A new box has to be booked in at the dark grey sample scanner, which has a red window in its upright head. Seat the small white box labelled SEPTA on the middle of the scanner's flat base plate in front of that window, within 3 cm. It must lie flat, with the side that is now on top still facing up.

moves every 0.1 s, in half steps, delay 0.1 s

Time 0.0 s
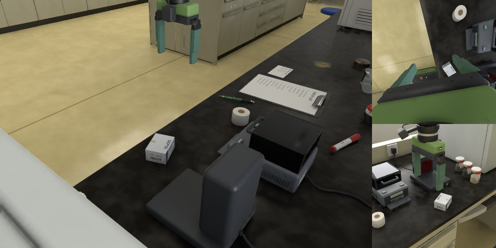C535 R495580448500600500579500438110e473513437

hold
R497500490500496500500
R492500471500490500500
R486500443500482500500
R479500416500476500500
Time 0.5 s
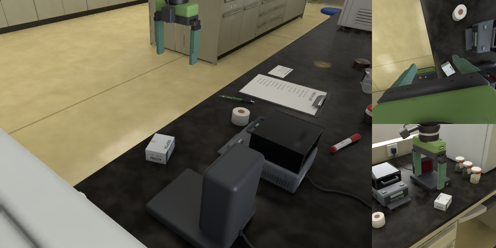C535 R494580446500600500581500441110e472513435

R474500398500472500500
R470500389500470500500
R470500386500468500500
R470500386498468501500
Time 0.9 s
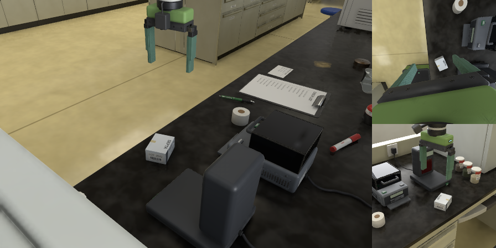C535 R490580430500600501589500454110e468513421

R473500394498470501500
R475500407498474501500
R482500427498482501500
R486500449
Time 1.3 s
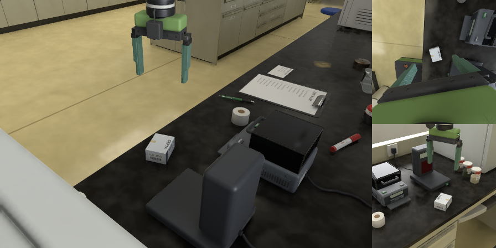C535 R486580413500600501595500470110e463513406

R492500469
R497500485499498498500
hold
hold
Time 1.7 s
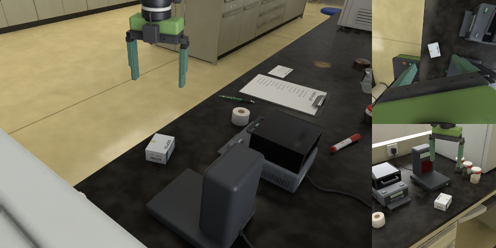C535 R485580407500600500596500473110e461513400

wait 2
R498508501e501508502
R498518501e501520502
R500534500e503534500
R500550500e503546500
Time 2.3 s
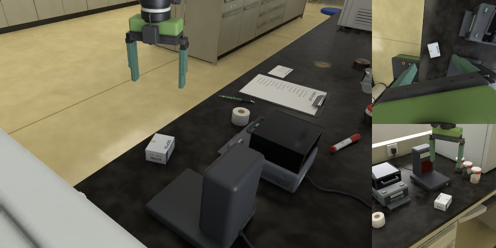C535 R485581407501600500596499473110e460514400

R500564500e503554500
R500572500e503558500
R500574500e503560500
R500572500e503560500
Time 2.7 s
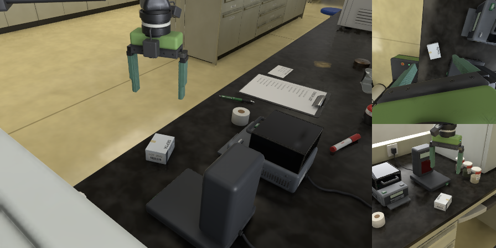C535 R485589407501600500596500473110e460522400

R500574500e503558500
R501572502e503558500
R501572502e503558500
R500574500e503558500
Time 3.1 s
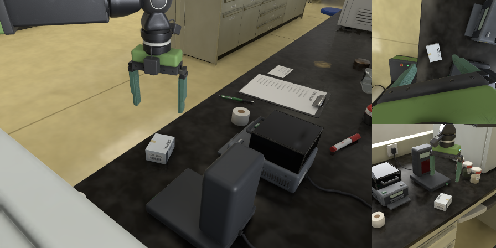C535 R485599407500600500596500473110e460532400

R500572500e502558499
R500574500e502560499
R500572500e503560500
R500570500e503560500
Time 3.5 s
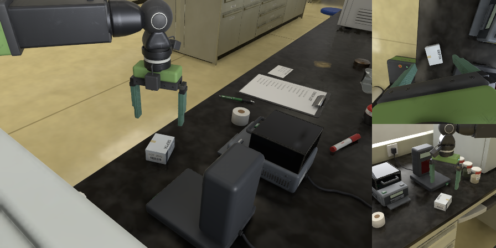C535 R485609407500600500596500473110e460542400

R500564500e503560500
R500552500e503552500
R500536500e503536500
hold
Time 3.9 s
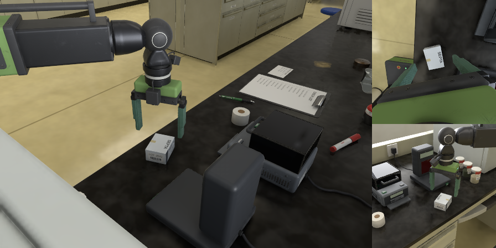C535 R485619407501600500596500473110e460552400

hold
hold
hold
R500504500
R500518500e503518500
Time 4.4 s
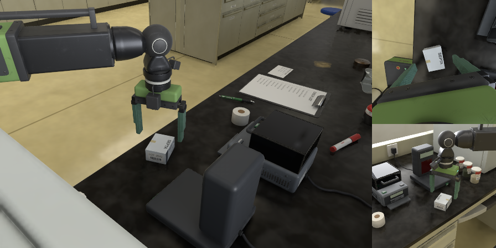C535 R485621407501600500596500473110e460554400

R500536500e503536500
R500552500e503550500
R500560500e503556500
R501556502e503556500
